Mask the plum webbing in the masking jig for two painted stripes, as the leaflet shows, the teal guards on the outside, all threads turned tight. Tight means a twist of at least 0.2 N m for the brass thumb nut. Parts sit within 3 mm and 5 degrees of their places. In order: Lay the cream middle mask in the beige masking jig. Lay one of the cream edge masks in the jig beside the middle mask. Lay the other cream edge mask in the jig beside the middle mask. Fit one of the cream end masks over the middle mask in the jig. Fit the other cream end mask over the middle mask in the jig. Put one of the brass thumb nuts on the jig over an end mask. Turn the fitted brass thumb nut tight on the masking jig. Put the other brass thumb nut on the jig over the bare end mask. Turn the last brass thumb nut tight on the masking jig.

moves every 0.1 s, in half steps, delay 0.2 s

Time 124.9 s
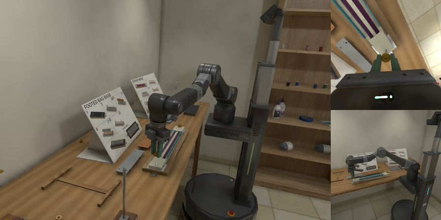C518 R497621465500600500570500428025e557539533

R502530502
R502528502
R502522502
R502516502
R502510502
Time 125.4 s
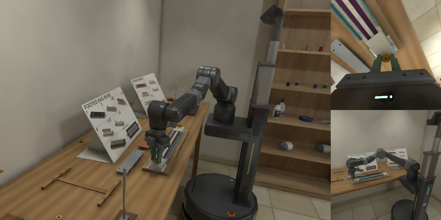C518 R497629465500600500570500428025e556543531

hold
R502500502
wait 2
R502500502500546500500
R502500502500592500500
R502500502500610500500
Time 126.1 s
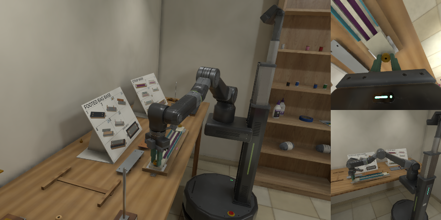C518 R497631465500600500570500428025e556543531

R502500502500610500500
R502500502500612500500
R502500500500612500500
R502500500500610500500
R502500500500610500500
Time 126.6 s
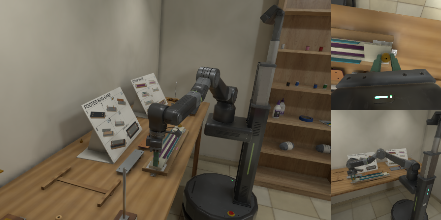C518 R497631465500600500483500402025e556544531

R502500500500612500500
R502500500500612500500
R502500500500612500500
R502500500500612500500
R502500500500610500500
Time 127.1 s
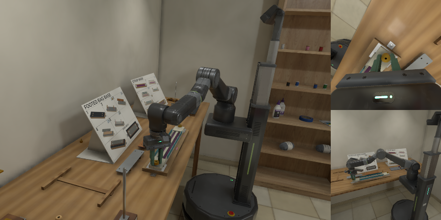C518 R497631465500600500407500464025e556544531

R502500500500610500500
R502500500500612500500
R500500500500612500500
R500500500500612502500
R500500500500612502500
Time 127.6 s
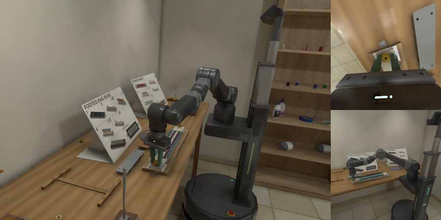C518 R497631465500600500421500562025e556544531

R502500500500612500500
R502500500500610500500
R502500500500610500500
R500500500500612500500
R500500502500612502500
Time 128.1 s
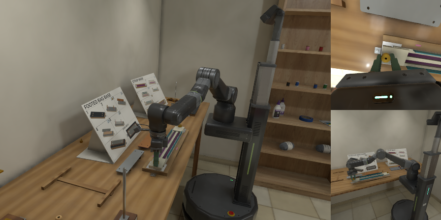C518 R497631465500600500512500599025e556544531

R500500502500612502500
R502500500500612500500
R502500500500610500500
R502500500500610500500
R502500502500604500500
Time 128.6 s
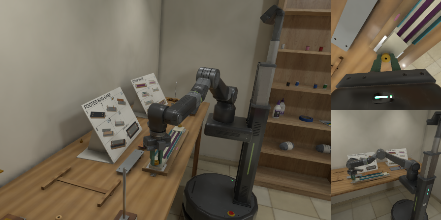C518 R497631465500600500592500540025e556544531

R502500502500566502500
R502500502500524500500
R502500502500504500500
hold
R502500502500500500510
